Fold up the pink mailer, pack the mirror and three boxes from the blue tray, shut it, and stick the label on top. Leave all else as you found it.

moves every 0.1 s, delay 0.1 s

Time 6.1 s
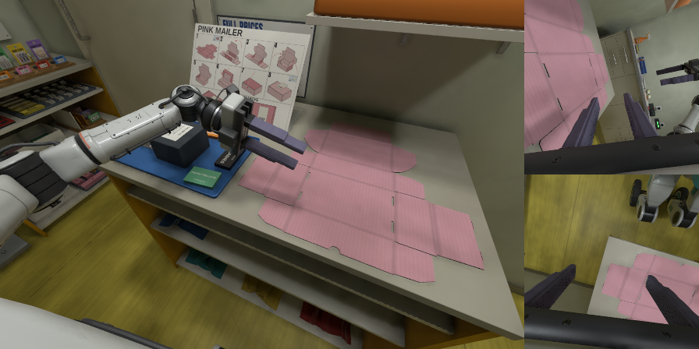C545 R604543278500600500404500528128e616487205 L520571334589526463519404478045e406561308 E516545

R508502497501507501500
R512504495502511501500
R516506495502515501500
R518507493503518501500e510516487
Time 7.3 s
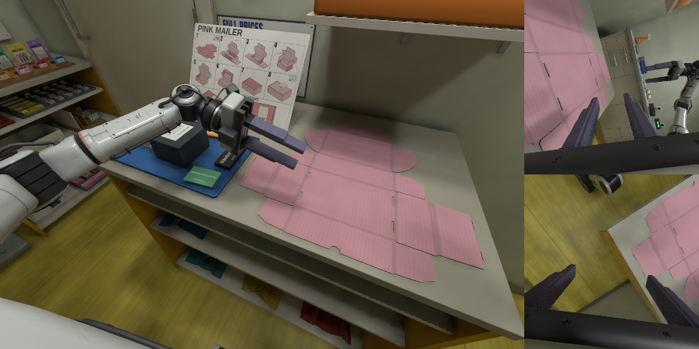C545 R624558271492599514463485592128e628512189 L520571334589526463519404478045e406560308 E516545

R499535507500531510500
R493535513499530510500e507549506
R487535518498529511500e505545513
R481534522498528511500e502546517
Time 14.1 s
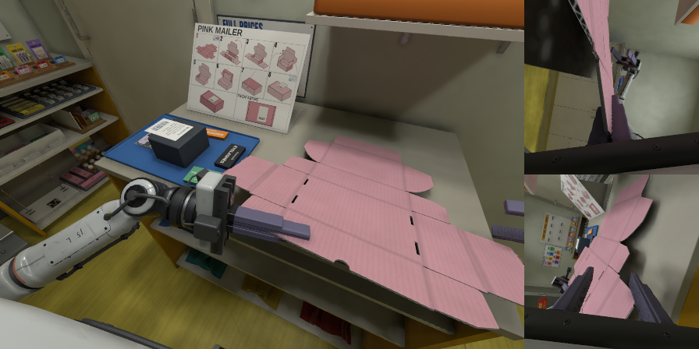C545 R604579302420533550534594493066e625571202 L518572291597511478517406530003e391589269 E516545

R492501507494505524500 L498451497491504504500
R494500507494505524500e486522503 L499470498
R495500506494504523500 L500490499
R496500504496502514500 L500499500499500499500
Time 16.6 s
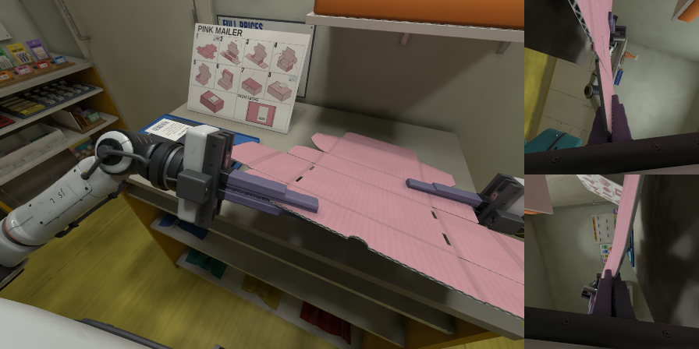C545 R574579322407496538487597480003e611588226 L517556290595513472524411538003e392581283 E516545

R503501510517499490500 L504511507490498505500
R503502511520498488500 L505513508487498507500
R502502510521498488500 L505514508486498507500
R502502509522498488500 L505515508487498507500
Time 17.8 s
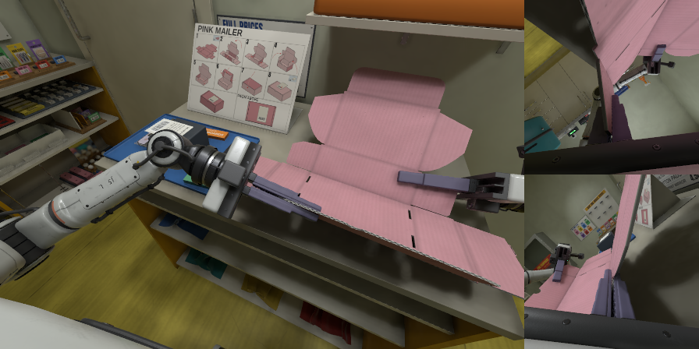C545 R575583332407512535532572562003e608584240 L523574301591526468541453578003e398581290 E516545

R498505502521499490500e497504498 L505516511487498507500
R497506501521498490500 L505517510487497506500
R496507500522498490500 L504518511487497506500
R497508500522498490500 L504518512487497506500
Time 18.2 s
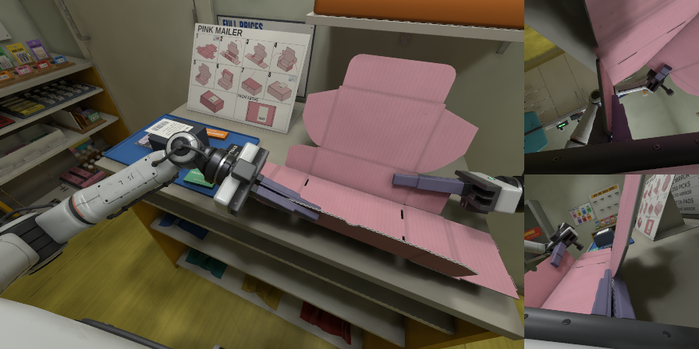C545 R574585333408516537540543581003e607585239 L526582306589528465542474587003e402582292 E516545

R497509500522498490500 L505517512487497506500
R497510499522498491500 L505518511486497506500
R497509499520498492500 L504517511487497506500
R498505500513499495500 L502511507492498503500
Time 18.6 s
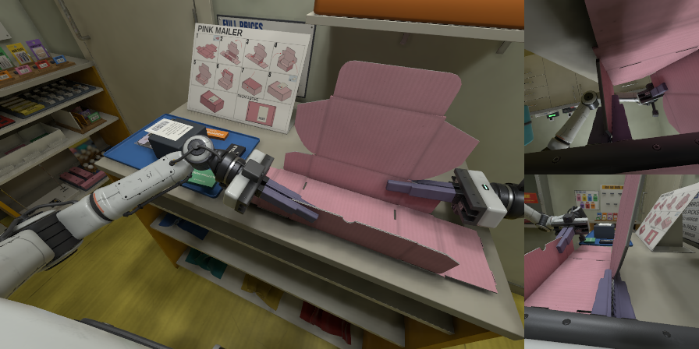C545 R572590332410517540542508590003e606588237 L528590310587529461542496591003e407583295 E516545

hold
R500503500
hold
L500501501500500500537
hold
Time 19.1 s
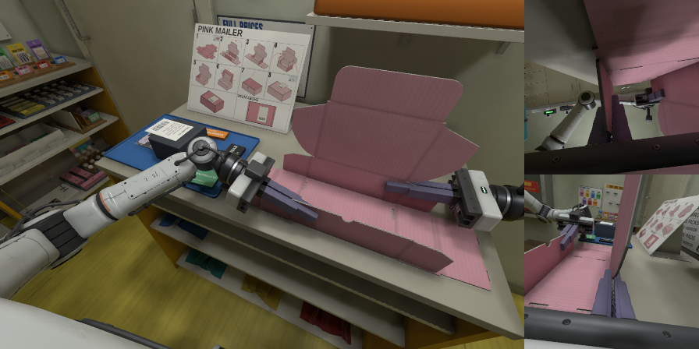C545 R572590333410517541541500591003e605589236 L528591312587529461541500591003e409583295 E516545

hold
hold
hold
hold
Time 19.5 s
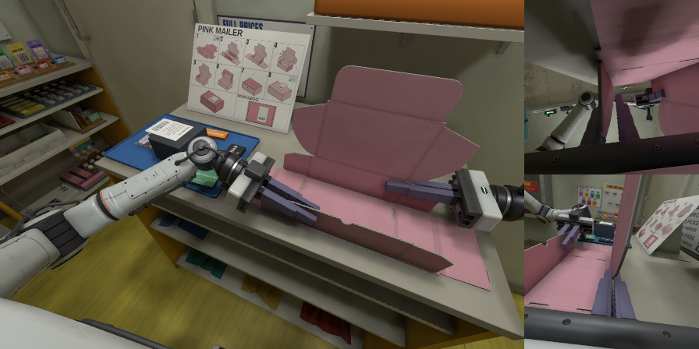C545 R572590333411517541542500591003e605590236 L528592312587529460541500591026e409583295 E516545

L501499500501500500500
R499503499 L507498501509499503500
R499502499 L513497502517499506500
L518494503517499508500
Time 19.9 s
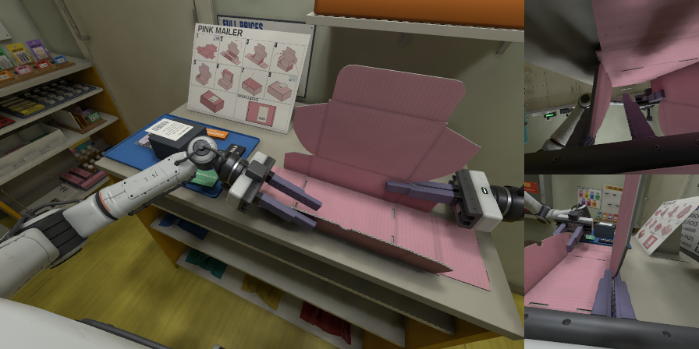C545 R572590332410517541542500591003e605590236 L529592312587533463541495591041e409582296 E516545

L521492505512498509500
R499501500 L522493508508498510500
L521496512505498509500
L517502515503498506500
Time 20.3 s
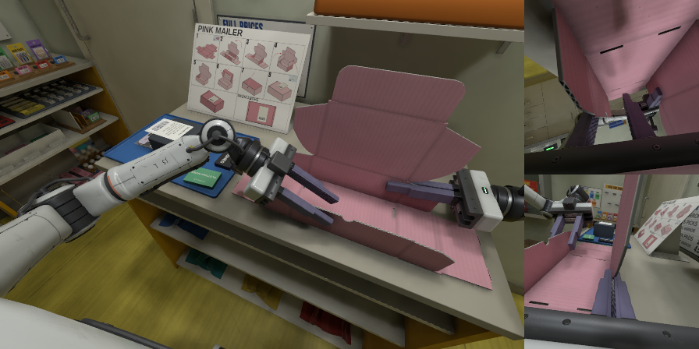C545 R573590333411517542542499591003e605590236 L537589313581551472541483589041e416575305 E516545

R497501498 L510506515
L490502509
L469496502
L457499501
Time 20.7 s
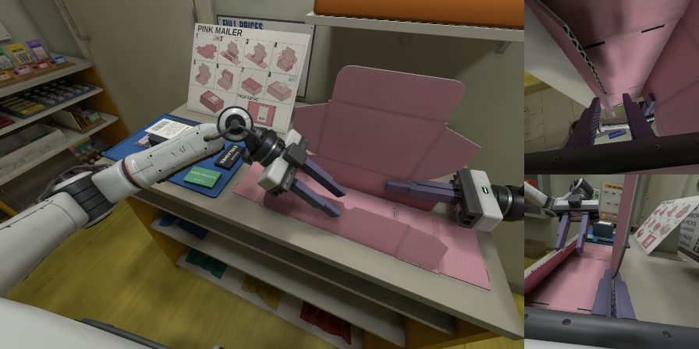C545 R572590333411517543543499590003e605590235 L540589318579556474541483589041e420573308 E516545

L455505503
L455509504501500501500
L455511505502500500500
L456509506508500496500
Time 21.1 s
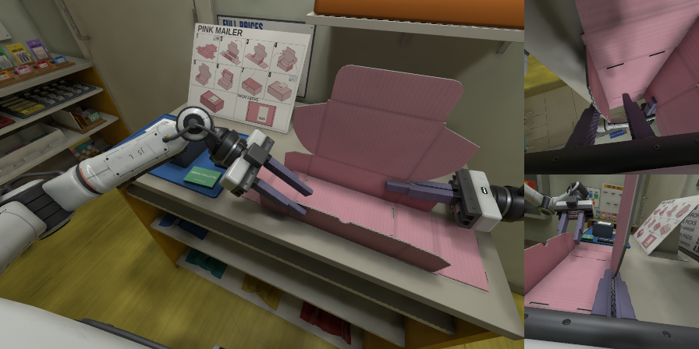C545 R572590333411517542543500590003e605590235 L521590319579556476540482590040e404571301 E516545

L462505508514500494500
L483497516511501496500
L507490524
L525488522500500500500
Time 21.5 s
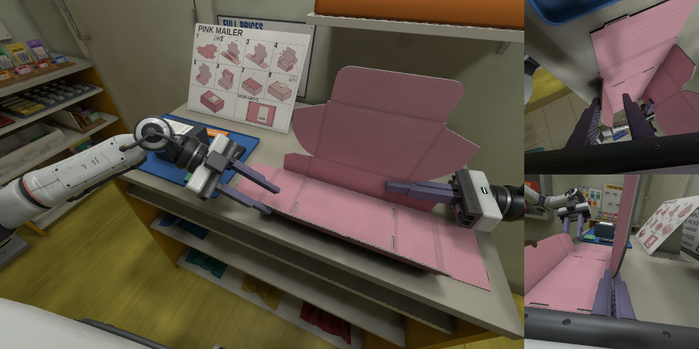C545 R572590333410517541542500591003e605590236 L507592323583554484539466586041e391569292 E516545

L533490513498499500500
L534496500493499503500
L531502490488500506500
L525506484486500507500
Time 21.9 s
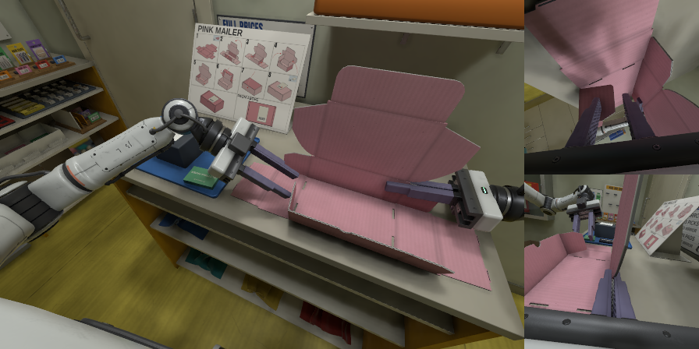C545 R572590332410517541541500591003e605589236 L519588329582555481539471587040e404571301 E516545

L518508481485499506500
L510509481487499505500
L504508488491500504460
L498504512505500499500
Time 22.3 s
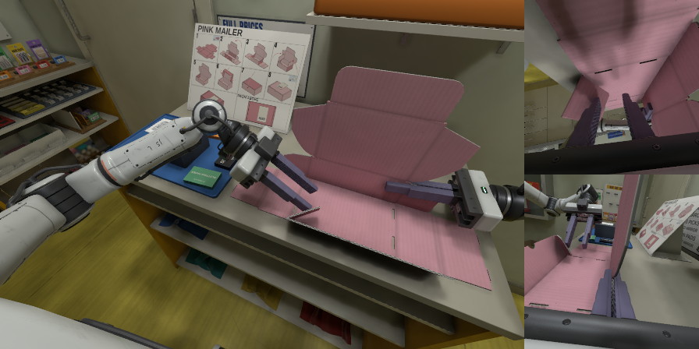C545 R572590332410517540541500591003e605589236 L527591321576557469541494591040e413572306 E516545

L493502537518500494500
L486500547520499494500
L480499546516498498500
L473499544511498503500
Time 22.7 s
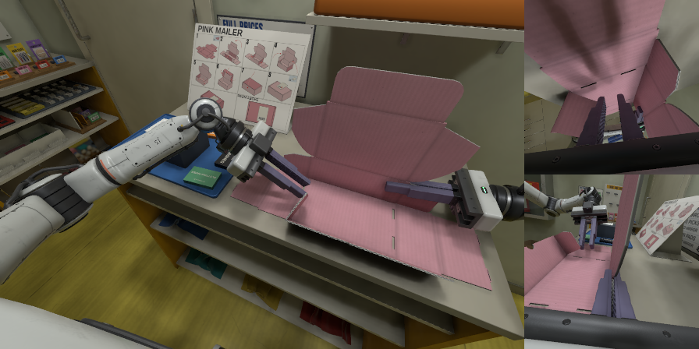C545 R572590332410517540541500591003e605589236 L524592333579558479540476588011e411571305 E516545

L469499542506497507500
L472500541504497508500
L481502541503498507500
L500506537
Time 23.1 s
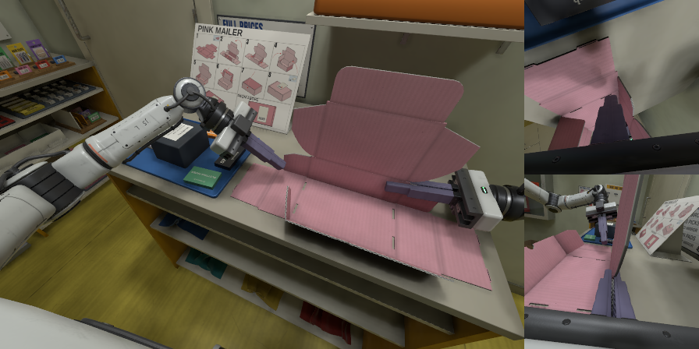C545 R572590332410517540541500591003e605589236 L512592352575565490539469587000e410566308 E516545

L518508530501499500500
L530508511501500497500
L533506491501501494500
L517504478499502492500
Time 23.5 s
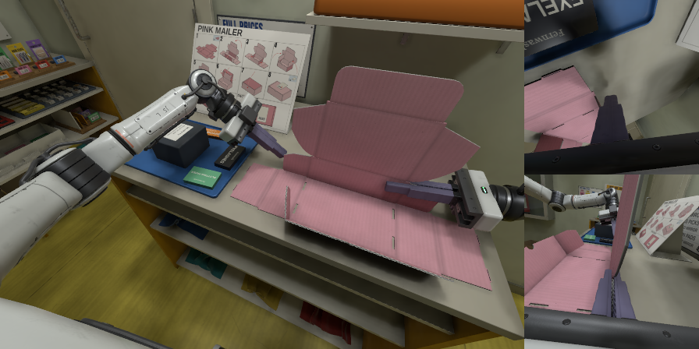C545 R572590332410517540541501591003e605589236 L518595364574566490539468586000e422564312 E516545

L497501472498503492500
L493500467497503493500
L500501463497502493500
L513500465
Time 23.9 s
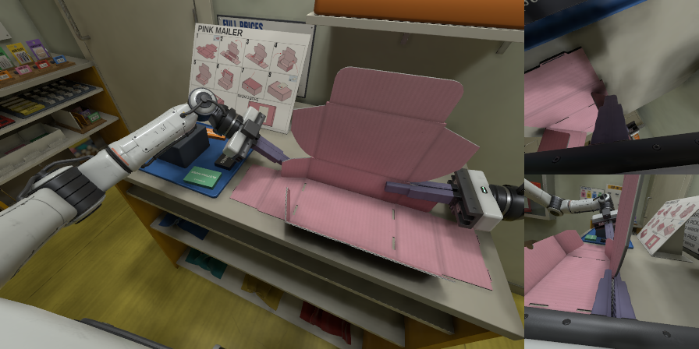C545 R572590332410517539540500592003e605589236 L520596352581557486539466586000e416571307 E516545

L524500472499501499500
L533500483
L534500495
L528500503
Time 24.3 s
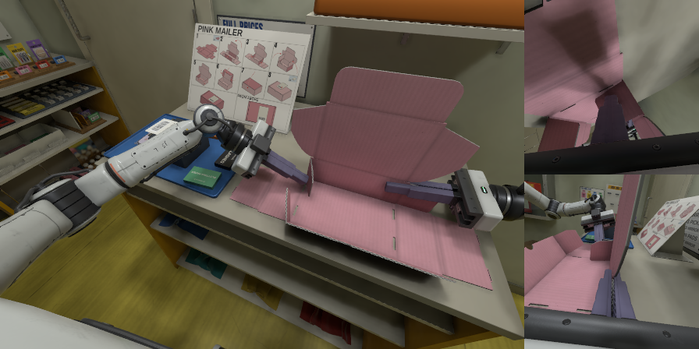C545 R572590332410517540540501592003e605589236 L529596341583554485538466586000e416574305 E516545

L519500507
L509500505
hold
L502501499
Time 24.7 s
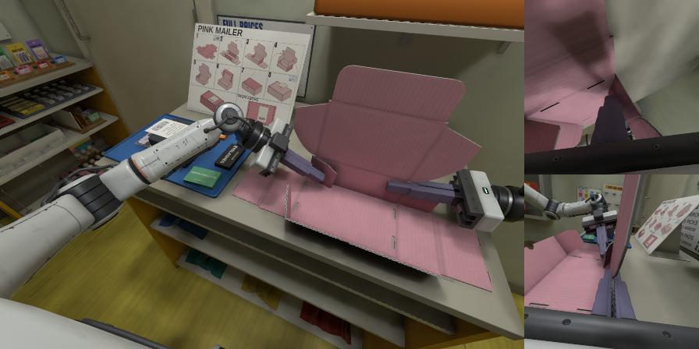C545 R573590332411517541542501591003e605590236 L538596342583553484538466586000e423574308 E516545

hold
L500499498
L493484492499501501500
L484469486499501502500
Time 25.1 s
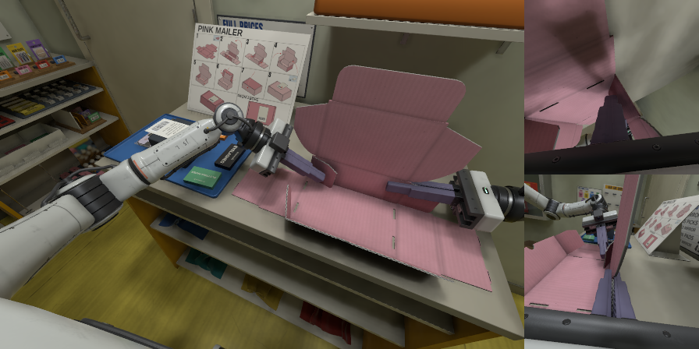C545 R573590332410517541542501591003e605590236 L538595342583553485538466586000e423574308 E516545

L477465486
L472471490500500502500
L463483499501499502500
L454494507503499501500
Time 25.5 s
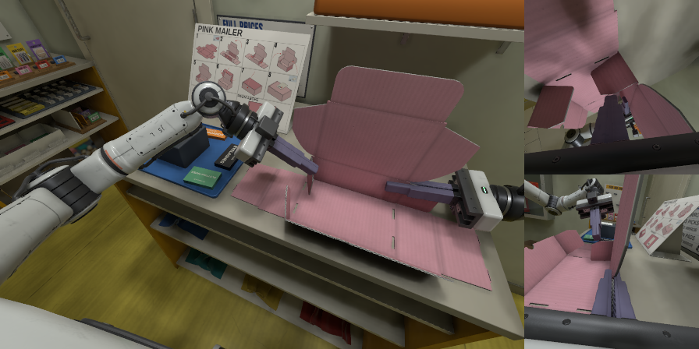C545 R572590332410517541541501591003e605589236 L529582337582555484539467586000e414568308 E516545

R501500499501500502500 L449500511504499501500
R502499499503500505500 L449501512505500502500
R502499499503500506500 L449502513505499502500
R502499499503500506500 L450503513504499502500
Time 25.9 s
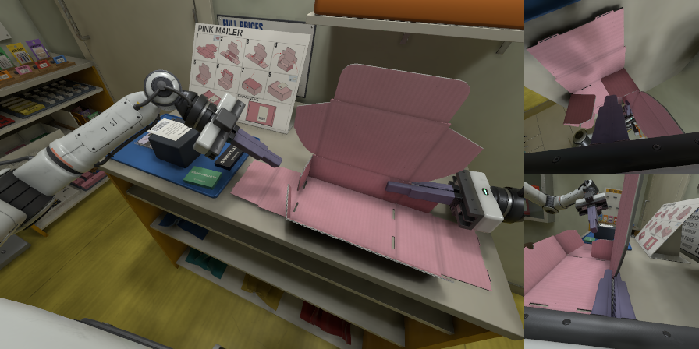C545 R573589332410513541541500591003e605590236 L507580341581558489538463585000e399565301 E516545

R503500499503500507500 L454509511504499502500
R503501499503500507500 L460516511504499501500
L469529510502500501500
L481539508
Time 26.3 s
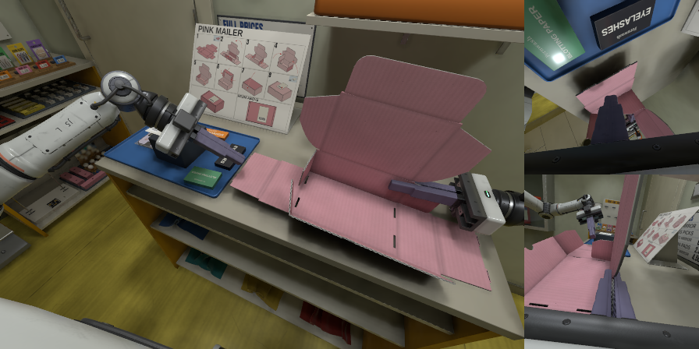C545 R574588332409507541541500591003e604591236 L487584346580560495537458583000e387562293 E516545

R502505499501500503500 L499535503499500500500e501508497
L517524497498501499500
L531513493497501499500
L540506491497501499500
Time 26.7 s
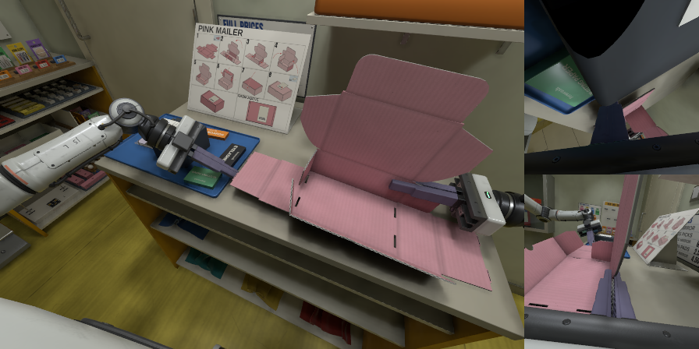C545 R574587332409505541541500591003e604591236 L485598347580559493537458583000e388566291 E516545

R501506500500500500500 L543502491497501499500
R499507500499500498500 L542500492496501499500
R494502501499499498500 L536497491496500501500
R495502502498499496500 L526493493498499504500
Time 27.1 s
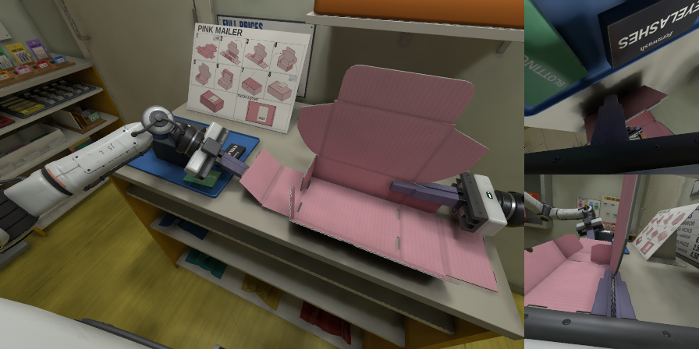C545 R574589332410509542542500591003e604591236 L502600343581557489538462584000e397571296 E516545

R496503502498500495500 L519486494500498506500
R496504501498500494500 L517482494503497508540
R497504501 L516484490505496510540
L515488485505495512540
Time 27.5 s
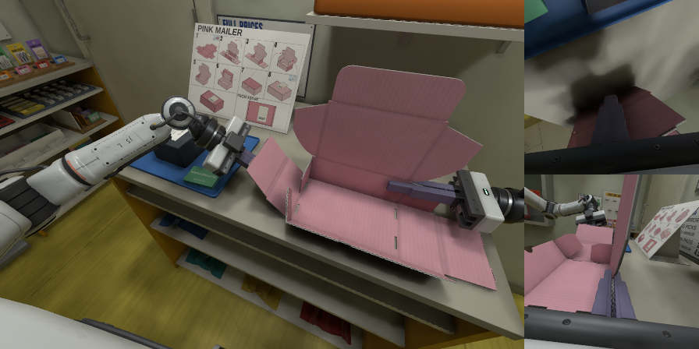C545 R573589332410513541541501591003e605590236 L512594341576564491539466586000e402568302 E516545

R498504501 L513492481505495512540
R498503500499500496500 L511494482505496510540
L507497488503498506540
R499503500 L502499496501499502540
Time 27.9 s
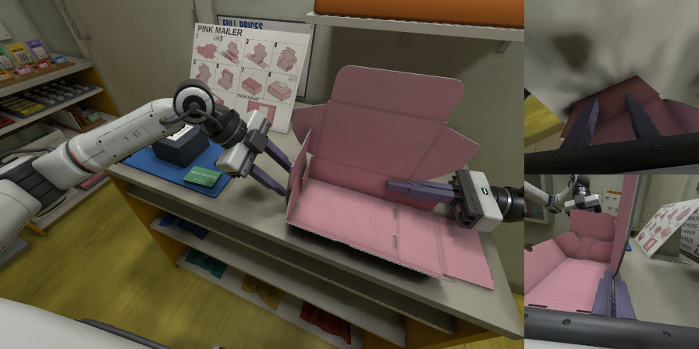C545 R572589332410514541541500591003e605590236 L517590333564577502539465586056e407562307 E516545

L500501499500500500540
L500501500499501500530
hold
L500500500500500500500
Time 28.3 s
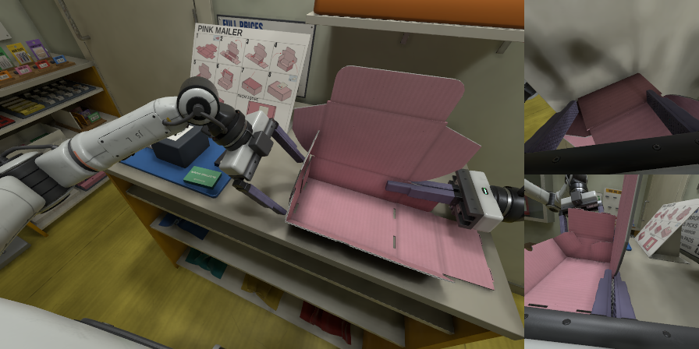C545 R572589332410515541541500591003e605590236 L518590332563578503538466586126e408562308 E516545

hold
hold
hold
hold
L494499485498500501500
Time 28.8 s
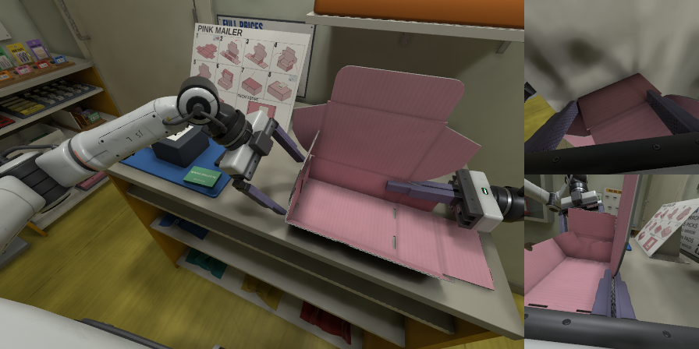C545 R572589332410515541541500591003e605590236 L518590332563578503538466586126e408562308 E516545

L488498471497498502500
L491497470497494501500
L498497478497490499500
L506496493499488498500
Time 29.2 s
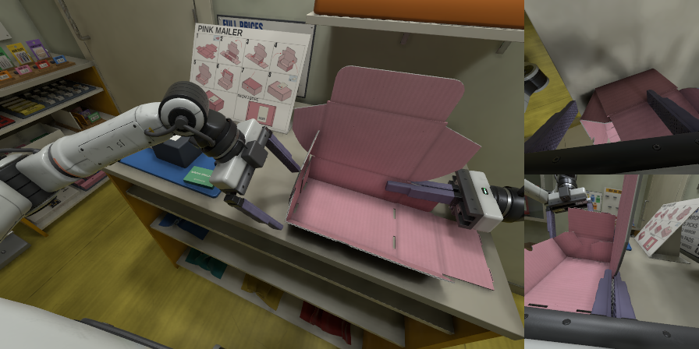C545 R572589332410515541541500591003e605590236 L514589321561579505532469589126e404561306 E516545

L512495507502489499500
L515494519504494500500
L515492525504499502500
L513490519503503507500
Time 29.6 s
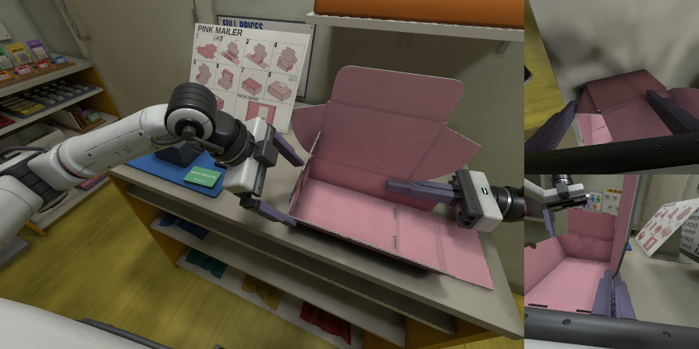C545 R572589332410515541541500591003e605590236 L519587326561578515520466592127e407561308 E516545

L513489508502506511500
L517494499504507513500
L523500493505506513497
L528505489503504511500
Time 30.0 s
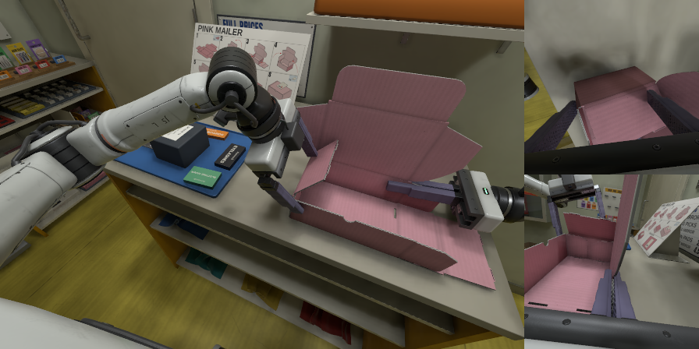C545 R573589332410515542542500591003e605590236 L524584329550586515531467589127e422555315 E516545

L529509489500502509500
L524514492497500510500
L517519495494499512500
L508521498494498514500
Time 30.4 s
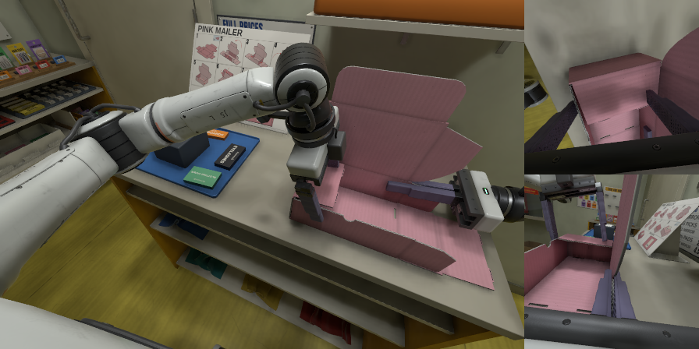C545 R573589333410516541542500591003e605590236 L536588325532594513540474588125e441550319 E516545

L500519501495498516500
L495517503497498517500
L492516504498498517500e528487496
L490515504499499518500e525480495
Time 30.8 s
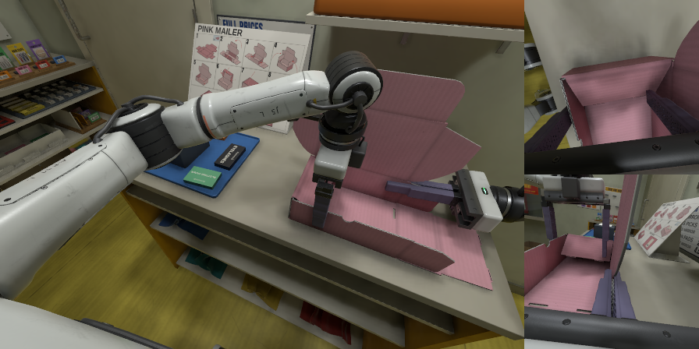C545 R572590333410515541542500591003e605590236 L536595325507600507541491591124e457546318 E516545

Re499500502 L488512503500500517500e522477495
L484507495502505510500e504487500
L482503487503512503500e483489506
L481501490504521500500e477486507
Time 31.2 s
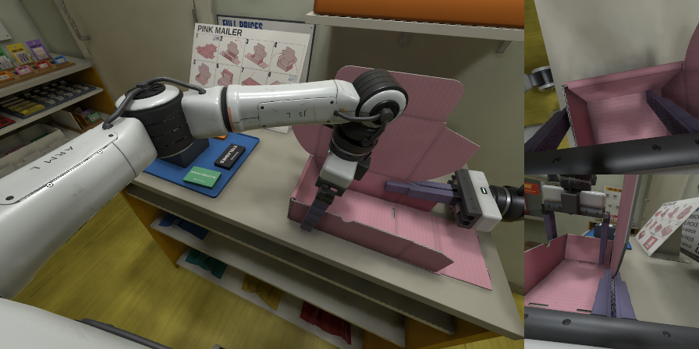C545 R572590333410516541542500591003e604590236 L531599325488599508545499589124e464539316 E516545

L482501497504528501500e477491506
Re501500500 L482501504504532503500e477494504
L483502509504534504500
L487499513505535505500
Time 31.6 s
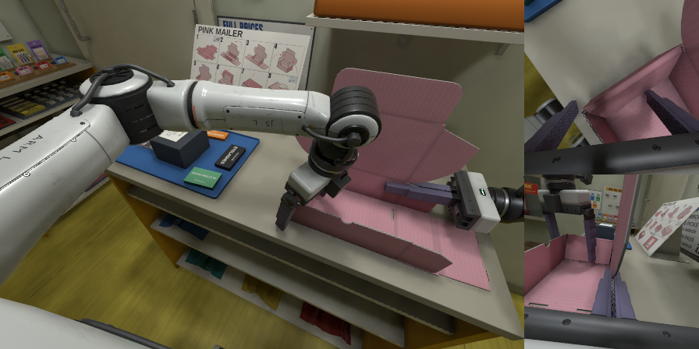C545 R572590333410516541542500591003e604590236 L523600323492598519577494564124e454535319 E516545

L491497518506535506500
L495495523506534507500
L498493527507534508500
L501492529508534509500
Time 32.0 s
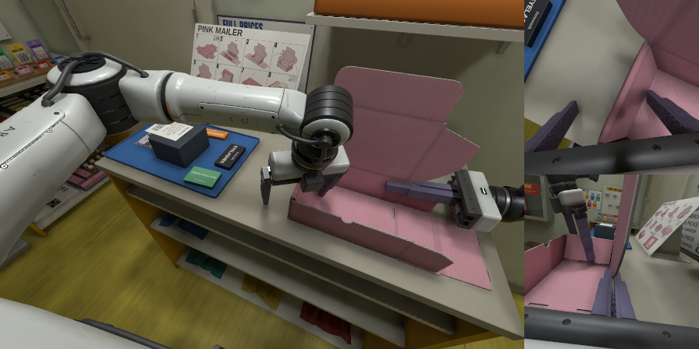C545 R572590333410516541542500591003e604590236 L519598331498595530599498515124e446531320 E516545

L502493526509532508460
L505497516507525503460
L508501504503517498460
L511505494501510494500
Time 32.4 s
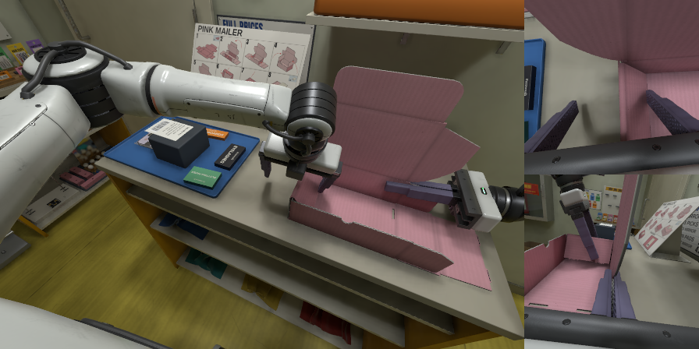C545 R572590332410516541542500591003e604590236 L521596341508591541594508466124e442528320 E516545

L513507489499506492460
L508505492499503495460
L502502497500501498460
L500501499500500500460
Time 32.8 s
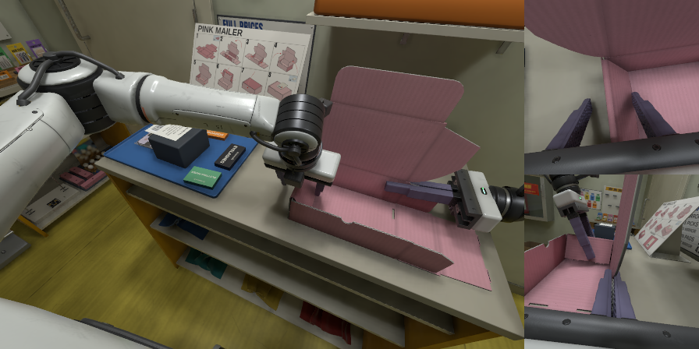C545 R572590332410516541542500591003e604590236 L525598338519590540591499458062e438531320 E516545

L499500500499499501460
L496500502500499501466
hold
hold
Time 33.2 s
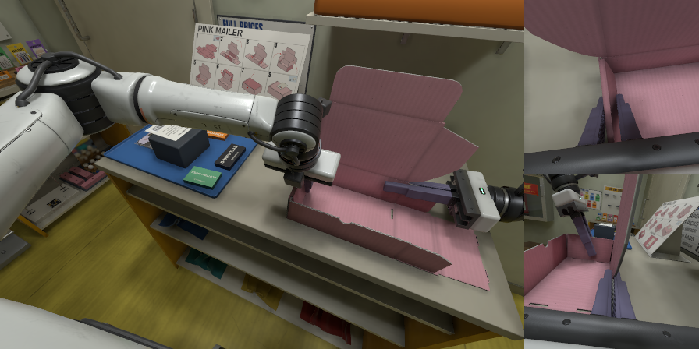C545 R571590333410516541542501591003e604590236 L525597338521590540591498458015e437531320 E516545

hold
hold
R501501500500499499537
hold
